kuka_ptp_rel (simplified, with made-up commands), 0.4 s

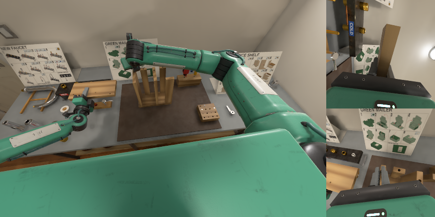R joints 79 14 -81 96 43 -77 -117, 670 85 305, 63 23 -75, 34 -94 0, 6. L joints 45 70 -84 115 -50 -55 30, 615 369 210, 100 -1 -1, 1 -1 100, 18. Torso joints 791. Base. Head -9 58. Camera 124 -7 707, 52 -8 -85, -15 -99 0

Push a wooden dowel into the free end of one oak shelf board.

R: PTP_REL {A1 -0.69, A2 -0.03, A3 -0.52, A4 -0.31, A5 -0.74, A6 0.68, A7 0.18}
R: GRIP(0.0)
L: PTP_REL {A1 0.02, A2 -0.07, A3 0.01, A4 -0.14, A5 0.03, A6 0.09, A7 0.03}
L: GRIP(0.0)
